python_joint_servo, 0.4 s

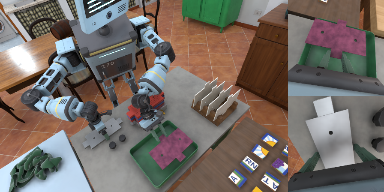R joints 110 49 -93 108 81 -82 -45, 489 -234 13, 2 0 -100, 97 25 2, 110. L joints 123 4 -109 63 64 -68 -95, 711 42 85, 59 15 -80, 26 -97 0, 35. Torso joints 391. Base. Camera 1068 -92 810, -66 17 -73, 39 91 -14
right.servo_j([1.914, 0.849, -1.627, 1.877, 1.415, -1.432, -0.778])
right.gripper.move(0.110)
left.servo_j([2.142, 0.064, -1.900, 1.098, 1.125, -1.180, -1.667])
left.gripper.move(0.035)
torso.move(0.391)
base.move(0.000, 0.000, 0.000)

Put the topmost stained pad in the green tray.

right.servo_j([1.913, 0.849, -1.628, 1.876, 1.414, -1.432, -0.778])
left.servo_j([2.054, 0.027, -1.940, 1.006, 1.133, -1.109, -1.672])
left.gripper.move(0.025)
